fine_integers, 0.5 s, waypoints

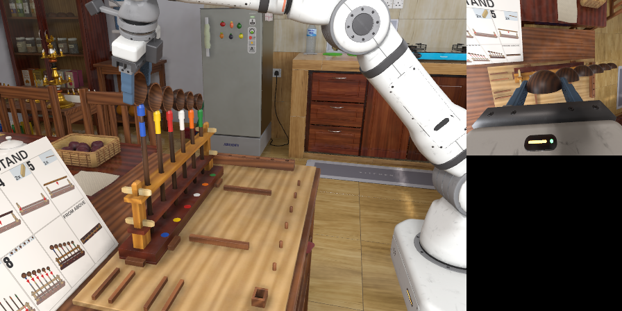R 731 39 382, 24 -33 -91, -10 -94 32, 65. Base. Camera 393 785 542, 17 -92 -36, -98 -18 -1
73101,3946,38162,27811,-794,3677,6540,0,0,0

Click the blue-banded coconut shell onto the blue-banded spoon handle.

72968,3820,36716,27824,-789,3671,7740,-8,5,10
